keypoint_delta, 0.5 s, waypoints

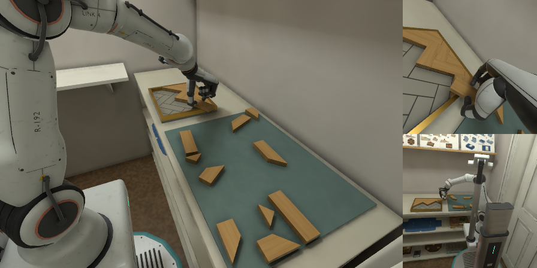R -7 416 775, -1 100 0, 67 0 74, 21, tips 24 37 155, 24 96 157, 9 64 90, -14 61 80, -31 59 73. Base. Camera 1326, 0 61 79, 100 0 0

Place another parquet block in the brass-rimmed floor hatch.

R418503582512501513478500500t501515495i502486494m500500500r500501499l500500500 B500500500
